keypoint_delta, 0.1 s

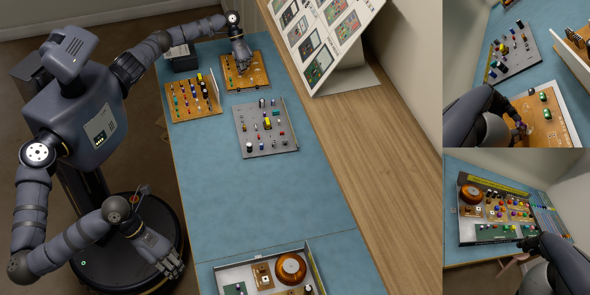R -232 1262 653, 0 100 0, 87 0 -50, 96, tips 15 -12 123, 21 106 124, 4 106 125, -13 107 122, -28 104 102. L 2 1439 1621, 0 100 -3, -41 2 91, 0, tips 15 -38 124, 16 -60 125, 7 -45 63, -10 -43 56, -22 -42 51. Base. Camera 1486, -4 77 64, 100 6 0

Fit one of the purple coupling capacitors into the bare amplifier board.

R500500500 L500500500501500500500499500t502485495i502513495m500500500r500500500l500500500
